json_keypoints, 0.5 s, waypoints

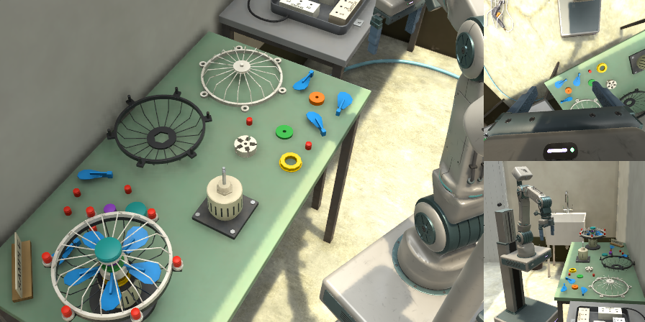R 434 -193 347, 0 0 -100, 0 100 0, 110. Base. Camera -213 714 1199, 51 -38 -77, -60 -80 0
{"arm": {"points": [434.3, -192.8, 466.9, 434.3, -257.8, 346.9, 434.3, -127.8, 346.9]}, "base": [0.0, 0.0, 0.000]}

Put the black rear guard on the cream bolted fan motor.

{"arm": {"points": [444.1, -174.1, 457.7, 447.1, -238.9, 337.7, 441.0, -109.1, 337.8]}}
